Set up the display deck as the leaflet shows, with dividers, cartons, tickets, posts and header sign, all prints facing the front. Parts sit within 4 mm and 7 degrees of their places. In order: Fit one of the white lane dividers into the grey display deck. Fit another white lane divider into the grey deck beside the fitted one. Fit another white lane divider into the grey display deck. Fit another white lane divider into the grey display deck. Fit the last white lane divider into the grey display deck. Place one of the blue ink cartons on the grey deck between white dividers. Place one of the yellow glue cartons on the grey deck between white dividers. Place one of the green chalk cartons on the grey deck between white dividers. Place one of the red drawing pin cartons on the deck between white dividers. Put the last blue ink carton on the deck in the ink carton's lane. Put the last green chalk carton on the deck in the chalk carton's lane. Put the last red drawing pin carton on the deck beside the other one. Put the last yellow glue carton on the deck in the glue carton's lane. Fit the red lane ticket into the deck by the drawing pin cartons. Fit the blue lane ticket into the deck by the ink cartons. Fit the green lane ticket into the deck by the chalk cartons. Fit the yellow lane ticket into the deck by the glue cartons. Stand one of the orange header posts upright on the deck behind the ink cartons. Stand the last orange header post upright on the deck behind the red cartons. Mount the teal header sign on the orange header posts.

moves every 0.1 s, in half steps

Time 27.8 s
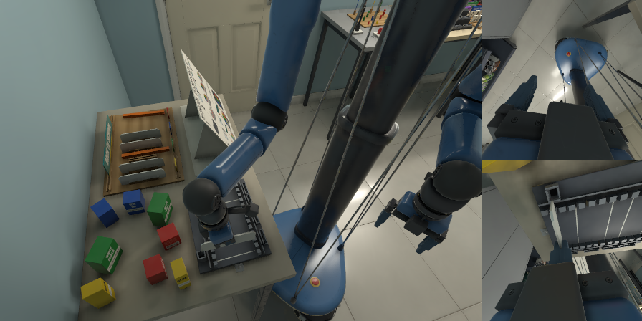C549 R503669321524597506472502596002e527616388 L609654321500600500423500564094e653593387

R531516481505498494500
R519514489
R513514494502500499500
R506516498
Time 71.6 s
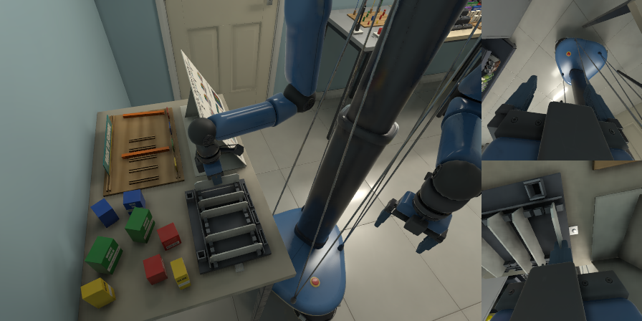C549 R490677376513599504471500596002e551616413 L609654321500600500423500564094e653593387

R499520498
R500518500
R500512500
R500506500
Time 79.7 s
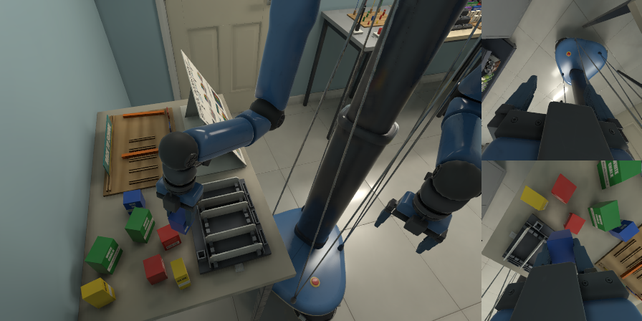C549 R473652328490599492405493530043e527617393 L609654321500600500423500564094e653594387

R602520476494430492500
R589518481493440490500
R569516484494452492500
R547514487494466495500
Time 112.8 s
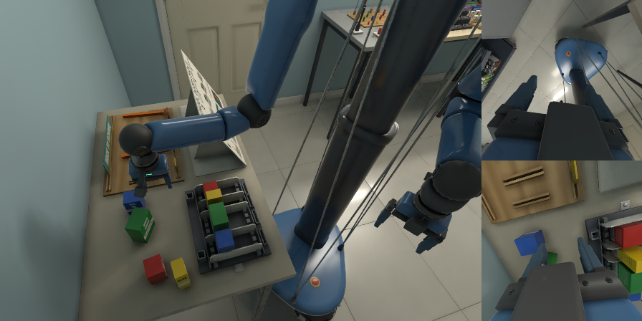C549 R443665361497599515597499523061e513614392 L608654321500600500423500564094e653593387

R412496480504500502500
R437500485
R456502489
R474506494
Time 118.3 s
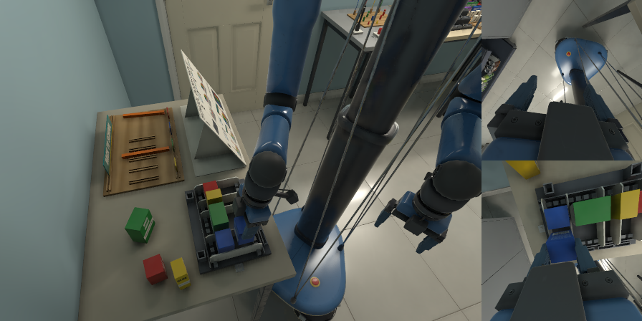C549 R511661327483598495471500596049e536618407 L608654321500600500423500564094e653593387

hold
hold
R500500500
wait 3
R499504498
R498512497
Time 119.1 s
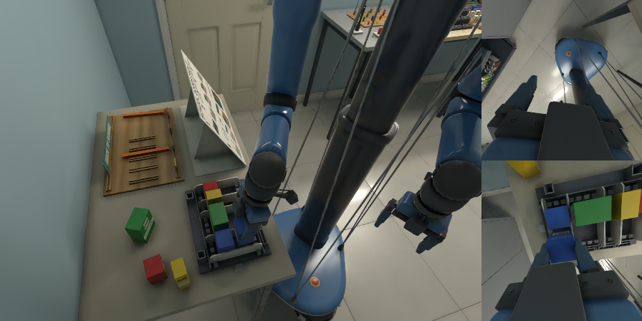C549 R511661327483598495471500596049e536618407 L609654321500600500423500564094e653593387

R499522498
R500530500
R500536500
R500536500
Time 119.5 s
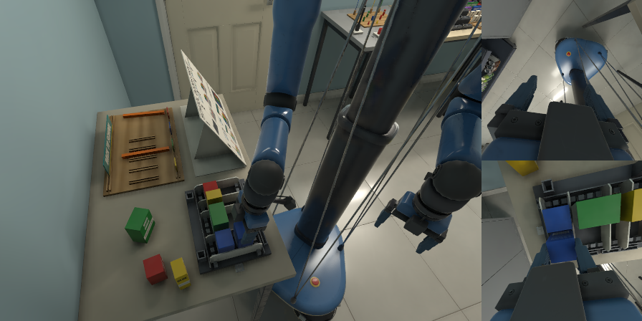C549 R510668327483598495471500596049e536618408 L609654321500600500423500564094e653593387

R500530500
R500522500499500498512
R500512500
hold
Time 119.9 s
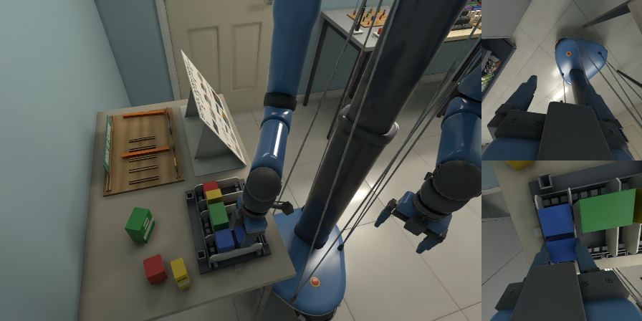C549 R510673327483598495471500596056e536618408 L608654321500600500423500564094e653593387

R501500502
hold
hold
hold
R500490500
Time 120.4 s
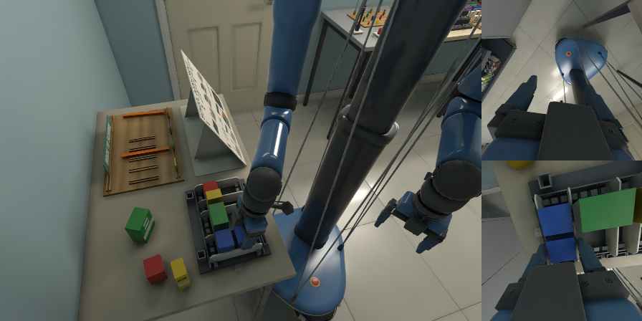C549 R510673327483598494471500596061e536618409 L609654321500600500423500564094e653593387

R500480500
R500474500
R500474500
R499476498
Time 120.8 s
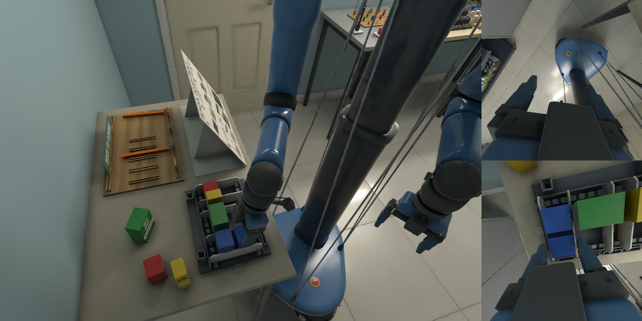C549 R510668327483598494471500596061e536618408 L609654321500600500423500564094e653593387

R497478499
R493480500
R487480502501502502500
R471476503501506502500
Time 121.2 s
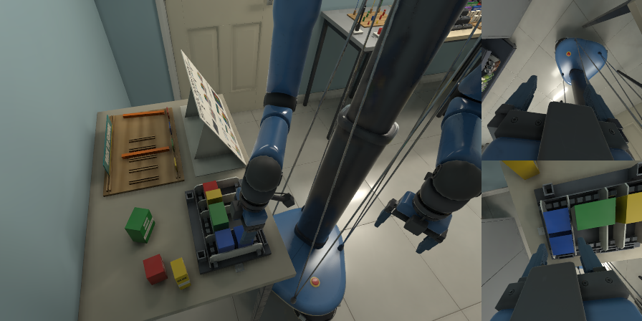C549 R509664327483598495471500596061e536618407 L609654321500600500423500564094e653593387

R450468505501510502518
R421462508501516502500
R399462511501522502500
R384476511502528499500
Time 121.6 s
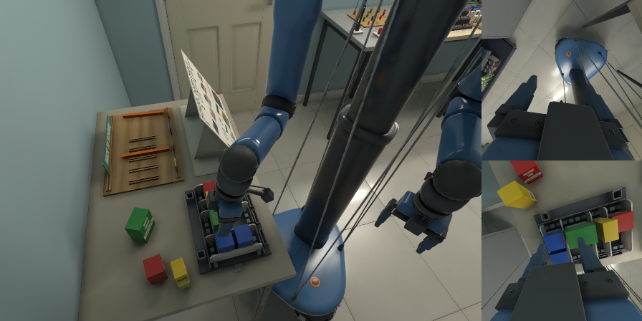C549 R492656329482598497483500598068e534618401 L609654321500600500423500564094e653593387

R379492510502530499500
R378506513502526499500
R379514515500522500500
R379516515500520500500
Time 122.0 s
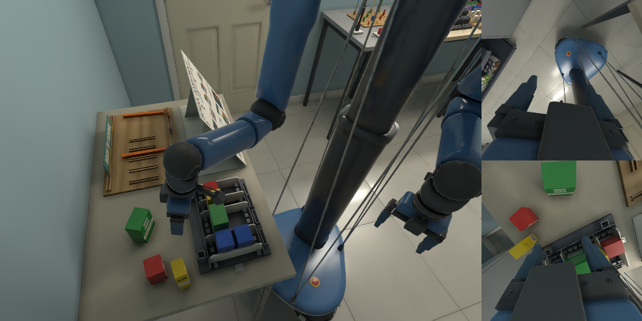C549 R465656331484599501503499600079e525616391 L608654321500600500423500564094e653593387

R382516515498516501500
R398516514499512503500
R417514513499508503500
R441512509498504501500
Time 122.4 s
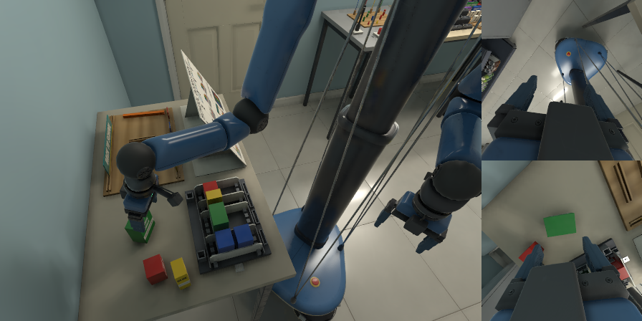C549 R443660335483599502513500599079e513613385 L608654321500600500423500564094e653593387

R463510506500504500500
R478510503
R484510501
R491516501
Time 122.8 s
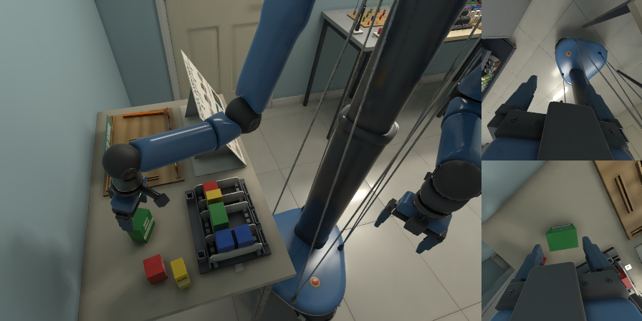C549 R436662335484599503514500599079e508611383 L609654321500600500423500564094e653593387

R498518501
R502512499
hold
R500500500
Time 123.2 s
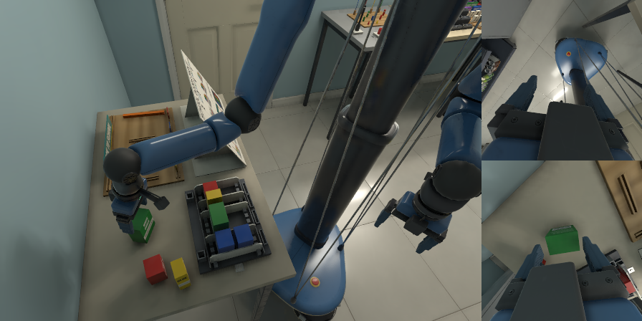C549 R436665335484599503514500599079e508611383 L609654321500600500423500564094e653593387

hold
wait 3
R499510503498500501500
R501520504499500503500
R501522504
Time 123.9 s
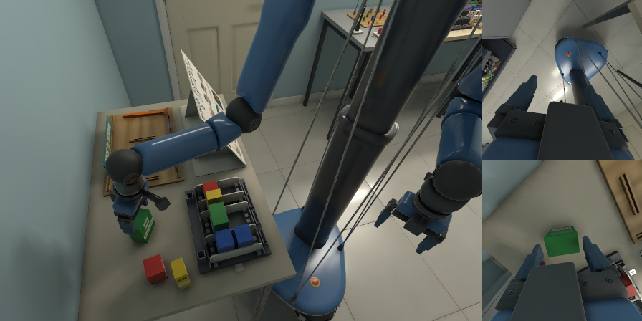C549 R436667336483598502514500599079e509612384 L608654321500600500423500564094e653593387

R500520500500500500497
R500514500
R499506498
R500502500
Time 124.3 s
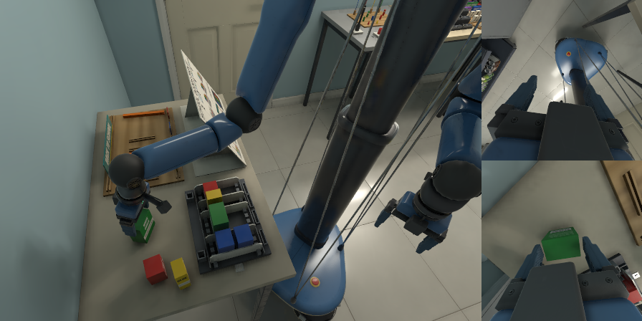C549 R436670336483598502514500599079e509612384 L608654321500600500423500564094e653593387

hold
R500498500500500500497
hold
R500500500500500500497
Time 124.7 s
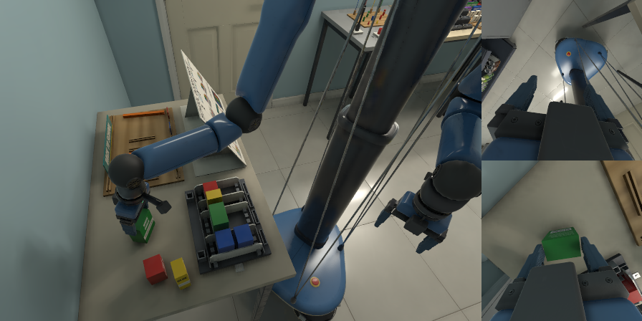C549 R436670336483598502514500599073e509612384 L609654321500600500423500564094e653593387

hold
R501500502500500500497
hold
R500500500500500500497
R500496500
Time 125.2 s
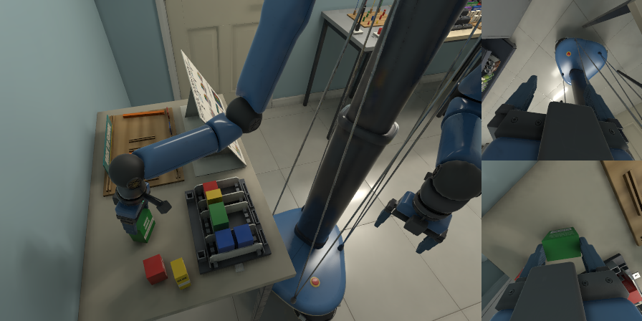C549 R436670336483598502514500599068e509612384 L609654321500600500423500564094e653593387

R504484499
R512470499498500501500
R530454499498498504500
R552442498496494505500
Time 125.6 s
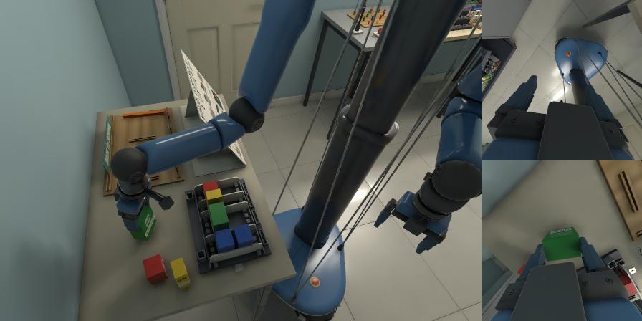C549 R439664336481598501514501599068e512613385 L608654321500600500423500564094e653594387

R575438500493492505500
R589436500492492506500
R597438499495490506500
R599444503495488503500
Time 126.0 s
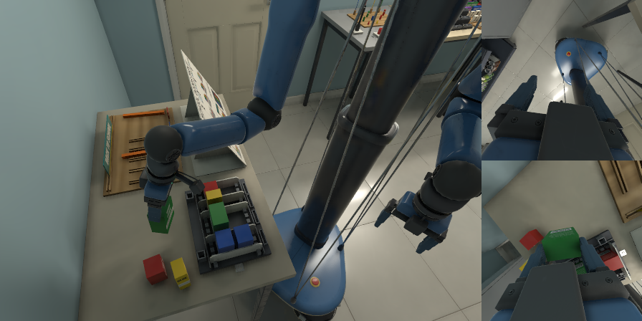C549 R458650336477597495507507600068e525617393 L609654321500600500423500564094e653594387

R603452505494486502500
R607458507496484501500
R609466510499480498500
R611476514499478496500
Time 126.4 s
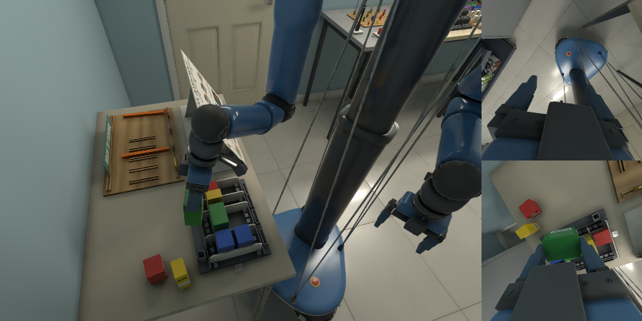C549 R481641338477597489494510599068e535618404 L608654321500600500423500564094e653594387

R611488517500478493500
R604498518502476492500
R585508517504478492500
R562514516507482495500
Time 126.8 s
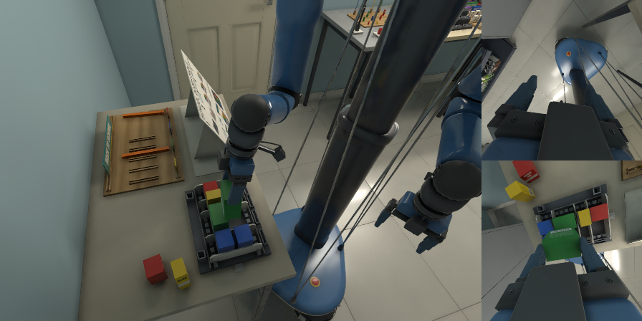C549 R503640342484598487478509597068e540617416 L609654321500600500423500564094e653594387

R535522512508486497500
R513528508509492499500
R495540503509496503500
R486550500508500504500
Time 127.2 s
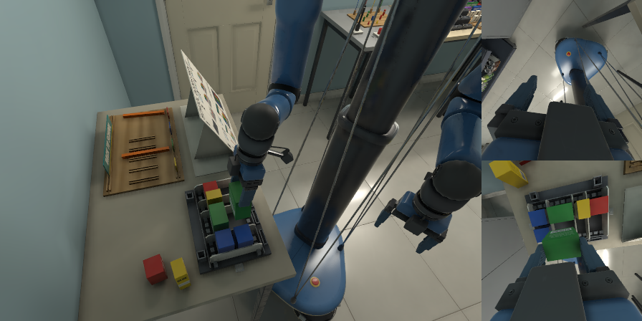C549 R507646344484598492471503596068e540617419 L608654321500600500423500564094e653593387

R490548500
R497536499503500501500
R500520500
hold
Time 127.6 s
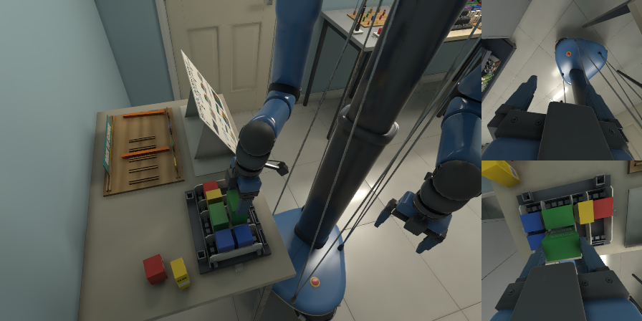C549 R506655344483598495471500596068e541617420 L608654321500600500423500564094e653593387

hold
hold
hold
R501506502498500501500
R499516503
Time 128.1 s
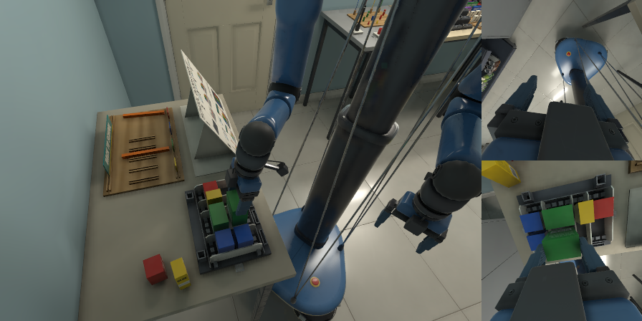C549 R506655344483598495471500596068e541616420 L608654321500600500423500564094e653593387

R499524503
R500530500
R502534499
R502536499
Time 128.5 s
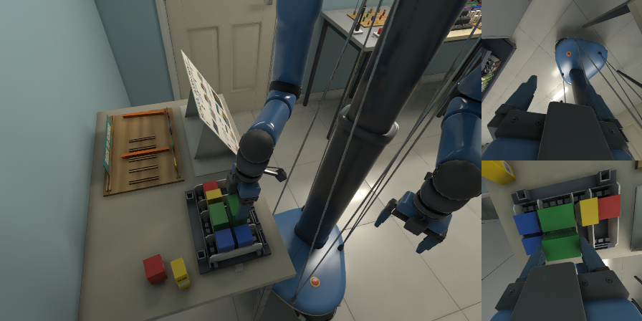C549 R506662344483598495471500596068e541616422 L609654321500600500423500564094e653593387

R500530500
R500520500500500500512
R500510500
R500504500
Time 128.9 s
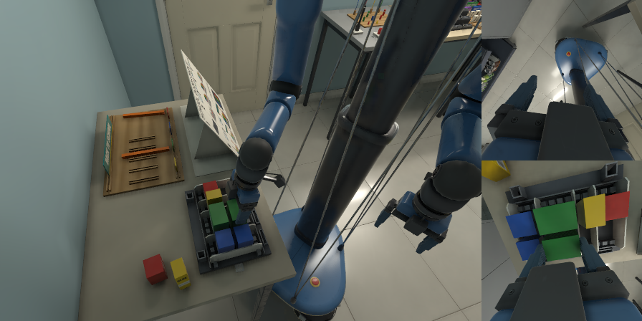C549 R506667344483598495471500596075e542616422 L608654321500600500423500564094e653593387

hold
hold
hold
R500490500
R500480500
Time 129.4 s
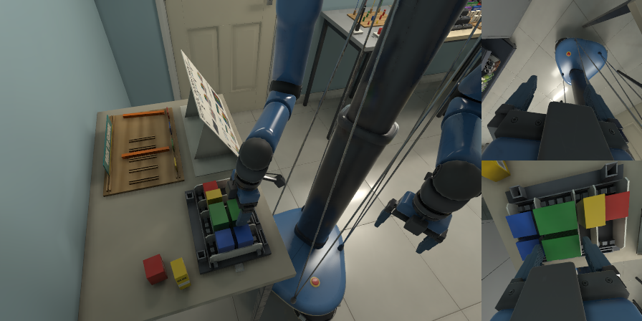C549 R506667344483598495471500596080e542616422 L609654321500600500423500564094e653593387

R500478500
R500480500
R496480498
R492482496
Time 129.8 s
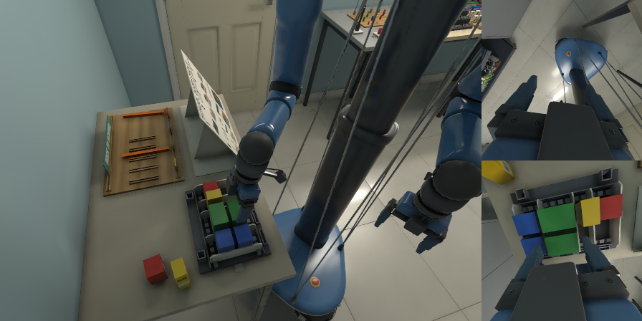C549 R505662344483598494471500596080e541616422 L609654321500600500423500564094e653593387

R489486491
R482486484500500500497
R462484470502500499500
R443480456503500498500
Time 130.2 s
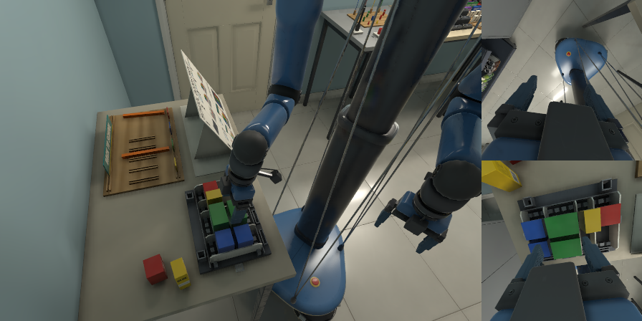C549 R501659340483598495471500596076e540617415 L609654321500600500423500564094e653593387

R424478443505500497497
R410480433505500497500
R405486432502496496497
R404494434500492493500
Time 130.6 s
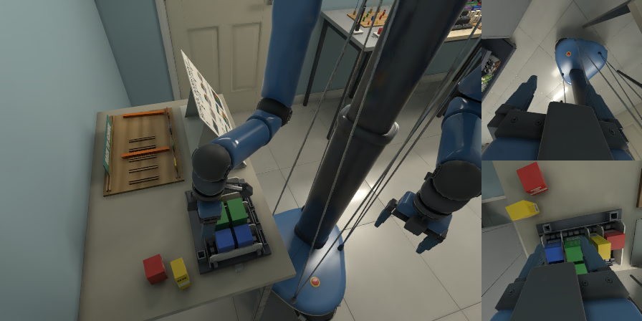C549 R482655326486599498470498595070e529617394 L609654321500600500423500564094e653593387

R404506437499490491497
R408518439500488490500
R416530444502488489497
R426540449502490489500
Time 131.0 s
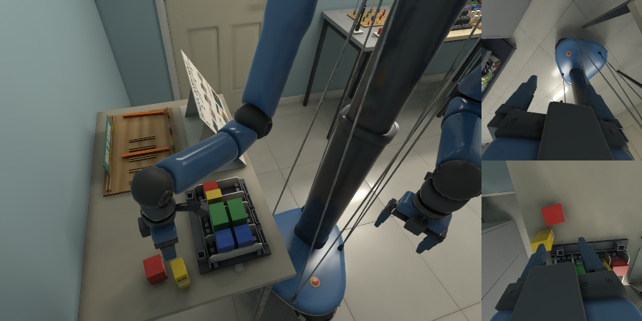C549 R461658312495600498462500592064e513610376 L609654321500600500423500564094e653593387

R447548461502492492497
R466550475502494496500
R485544489502496499500
R498536497
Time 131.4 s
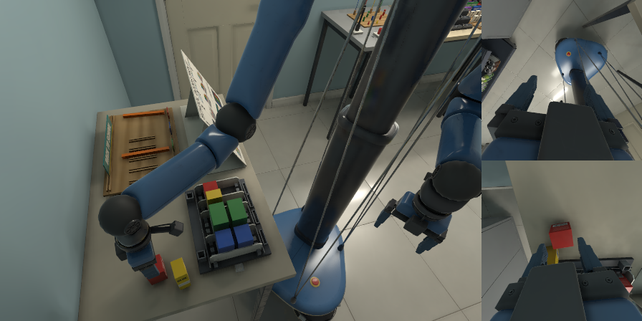C549 R452669306500600500457500590061e504604367 L608654320500600500423500564094e653593387

R503522501
R503508501
hold
hold
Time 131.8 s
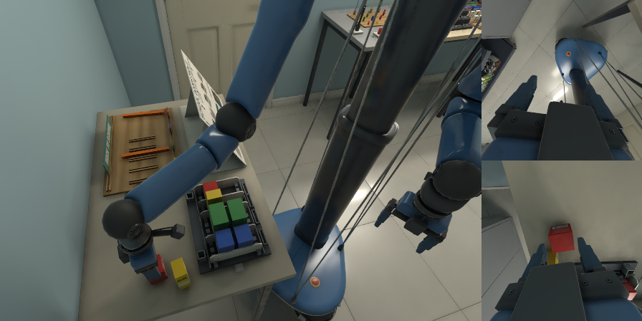C549 R453672306500600500457500590061e504604367 L609654321500600500423500564094e653593387

hold
R500512500
R500522500
R500522500
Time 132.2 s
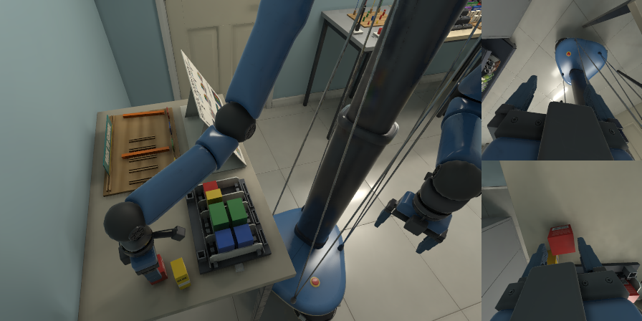C549 R453674306500600500457500590061e504603366 L609654321500600500423500564094e653593387

R500516500499500498497
R500508500
R500504500500500500500
hold
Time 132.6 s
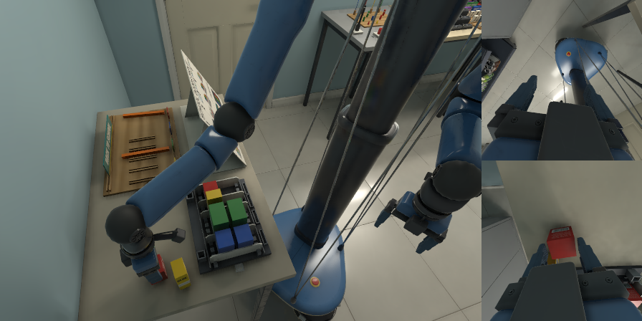C549 R453677306500600499457501590058e503603366 L608654321500600500423500564094e653593387

R500498500500500500497
R500498500
R500500500500500500497
hold
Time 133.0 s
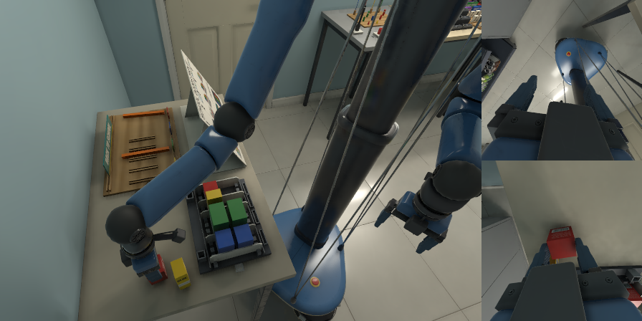C549 R453677306501600499457501590052e503603366 L609654321500600500423500564094e653593387

R500498500500500500497
hold
R500500500500500500497
hold
R500496500
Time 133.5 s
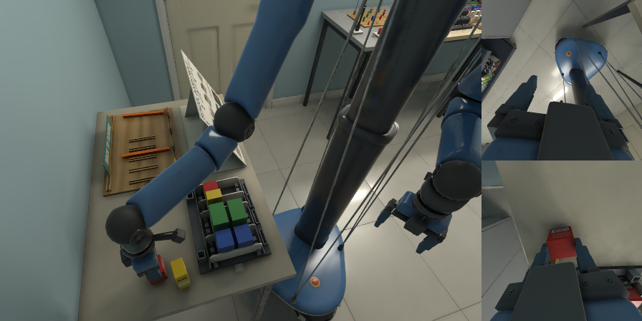C549 R453677306501600500457501590049e503603366 L609654321500600500423500564094e653593387

R499488503
R500480507
R501472519
R503464532499500503500
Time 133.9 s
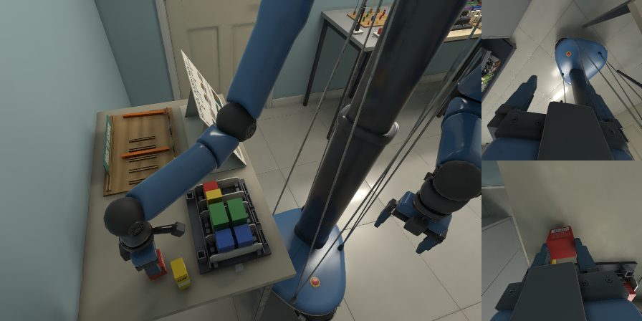C549 R453672308500600499457501590049e504605368 L608654321500600500423500564094e653593387

R504454555499502506500
R508448575499502506500
R512446589498502508500
R516446601500504510500
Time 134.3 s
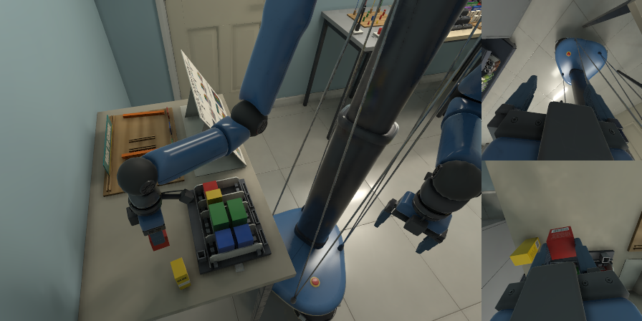C549 R455660326494600498459500591049e513612381 L608654321500600500423500564094e653594387

R523454605501506512500
R531462605502506513500
R539474607503508515500
R552482605502508513500
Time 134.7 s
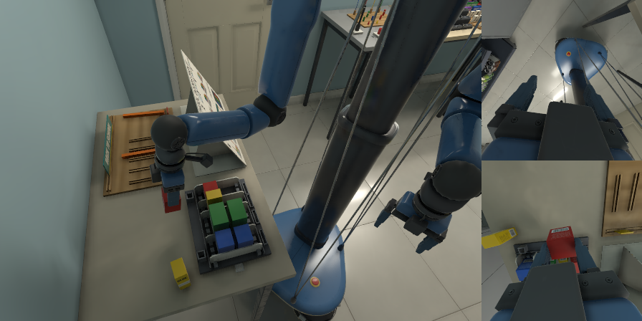C549 R462653349484599499464495593049e527617397 L608654321500600500423500564094e653594387

R567492597503508508500
R579500587502510503500
R591508569501508494500
R598514552500506486500
